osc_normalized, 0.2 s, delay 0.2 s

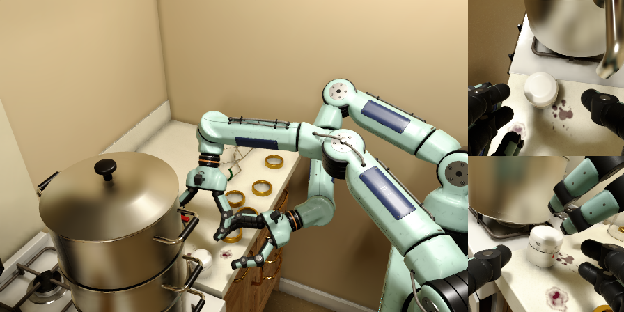R 597 114 65, 70 68 -21, 71 -68 19, 82, tips 0 -53 177, 15 51 178, -15 52 178. L 680 136 120, -12 58 -81, 98 20 0, 83, tips 0 54 177, 15 -52 178, -15 -52 178. Camera 253 833 951, 34 -74 -58, -91 -42 -1

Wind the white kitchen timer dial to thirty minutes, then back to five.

[0.000, 0.000, 0.000, 0.000, 0.000, 0.000, -0.08, 0.000, 0.000, 0.000, 0.000, 0.000, 0.000, 0.000, 0.000, 0.000, 0.002, 0.000, -0.005, 0.000, 0.000, 0.000, -0.10, 0.000, 0.000, 0.000, 0.000, 0.000, 0.000, 0.000, 0.000, 0.000]
